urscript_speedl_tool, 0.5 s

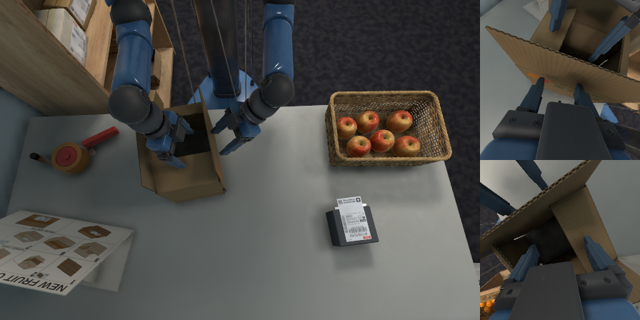R -175 644 239, 24 97 -5, -15 -1 -99, 92. L -73 663 265, -65 71 -27, -39 0 92, 60. Base. Camera 879, -3 95 30, 100 3 0

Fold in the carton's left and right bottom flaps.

speedl(in_tool([-0.089, -0.005, -0.157, -0.44, 0.52, 0.87]), a=5) # right
rq_move(119) # right
speedl(in_tool([-0.010, 0.001, 0.012, 0.00, 0.00, 0.00]), a=5) # left
rq_move(91) # left
set_base([0.000, 0.000, 0.000])
